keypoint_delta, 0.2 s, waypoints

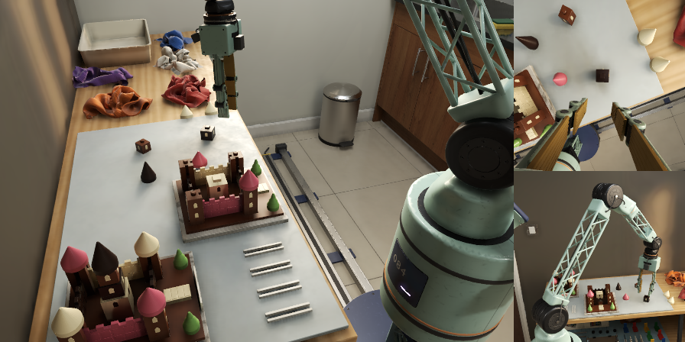R -88 545 1066, 4 99 -12, 30 10 95, 58. Base. Camera 1454, 0 60 80, 100 0 0

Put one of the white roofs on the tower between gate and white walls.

R482509548483499502520499485
